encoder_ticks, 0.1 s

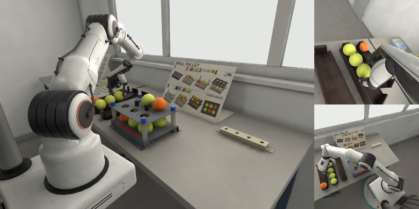R joints -33 50 61 16 82 -121, 568 485 86, 0 -1 -100, -43 90 -1, 35, tips 21 27 176, 22 107 178, 9 61 100, -14 57 90, -30 56 81. Torso joints 474. Base. Camera -85 -450 436, 69 63 -37, 66 -75 -4
1677,2616,2746,2231,2977,670,35,21,27,176,22,107,178,9,61,100,-14,57,90,-30,56,81,474,0,0,2048

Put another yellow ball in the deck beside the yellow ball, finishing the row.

1679,2599,2750,2224,2990,672,19,22,37,175,23,97,177,9,62,97,-14,57,86,-29,57,78,474,0,0,2048
